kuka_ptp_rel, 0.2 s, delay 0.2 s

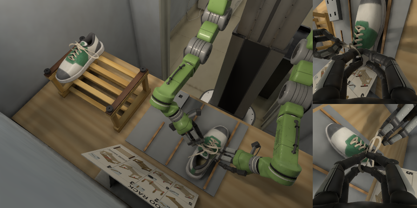R joints -1 -5 60 48 86 -121 9, 534 -16 132, 1 69 -72, 74 48 47, 0, tips 18 -4 144, 18 10 144, -18 2 140, -18 -9 145. L joints 8 2 56 44 89 -132 -41, 549 101 125, -1 -64 -77, 2 77 -64, 0, tips 18 2 143, 18 -9 144, -18 -12 146, -18 11 146. Torso joints 751. Base. Camera 880 50 1024, -39 -30 -87, -55 84 -4

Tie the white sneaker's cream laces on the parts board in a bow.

R: PTP_REL {A1 0.08, A2 -0.30, A3 1.04, A4 -1.51, A5 -0.16, A6 1.40, A7 6.45}
L: PTP_REL {A1 0.06, A2 -0.02, A3 0.12, A4 -0.04, A5 0.10, A6 -0.13, A7 0.08}
